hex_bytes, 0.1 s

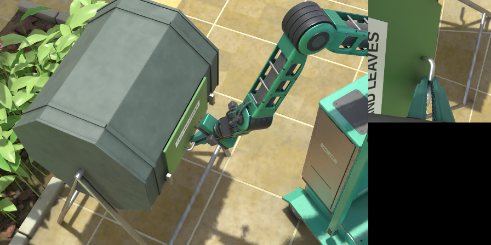R -56 1652 936, -52 81 25, 74 58 -35, 9. Camera 1822, -5 85 52, 100 6 0

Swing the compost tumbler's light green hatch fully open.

7FC8387BF800800800FFB
